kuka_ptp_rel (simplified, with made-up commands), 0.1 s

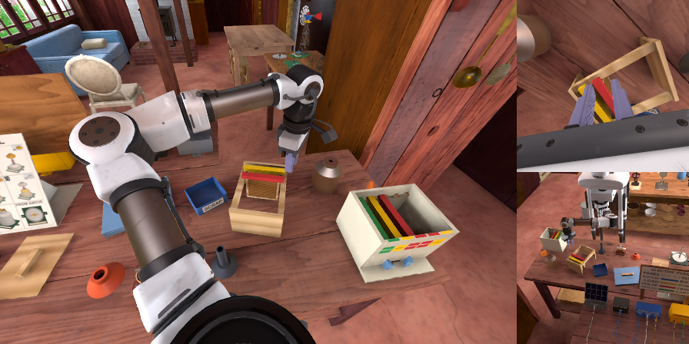R joints -34 107 80 109 -110 -93 -131, 657 -178 207, 0 0 -100, -81 59 0, 24. Torso joints 665. Base. Camera 251 -14 599, 70 -12 -70, -17 -99 0

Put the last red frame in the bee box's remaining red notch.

PTP_REL {A1 -1.48, A2 -0.42, A3 0.77, A4 -0.94, A5 0.69, A6 0.07, A7 -1.08}
